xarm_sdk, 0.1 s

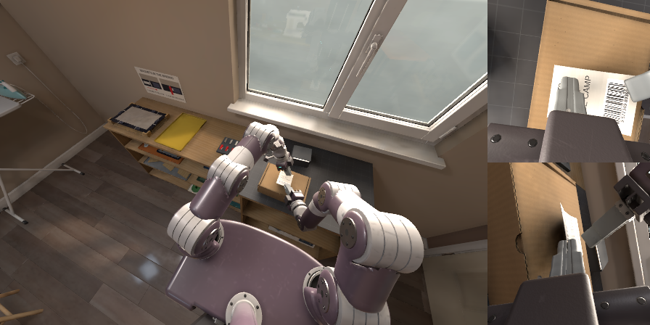R 466 -31 116, 79 49 -35, 41 -1 91, 0. L 551 -16 118, -2 -46 -89, -100 4 0, 0. Base. Head 23 54. Camera 11 27 894, 54 23 -81, 39 -92 0
right.set_servo_cartesian([465.7, -30.7, 116.0, 111.3, -12.4, 117.1])
right.set_gripper_position(0)
left.set_servo_cartesian([551.0, -15.8, 117.8, -179.7, -27.7, -92.5])
left.set_gripper_position(0)
base.move(0.0, 0.0, 0.0)
head.move(22.9, 54.3)

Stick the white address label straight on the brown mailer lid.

right.set_servo_cartesian([465.2, -29.9, 112.4, 111.3, -12.4, 117.1])
left.set_servo_cartesian([550.9, -21.0, 100.7, -179.6, -27.9, -92.5])
base.move(0.0, 0.2, 0.0)
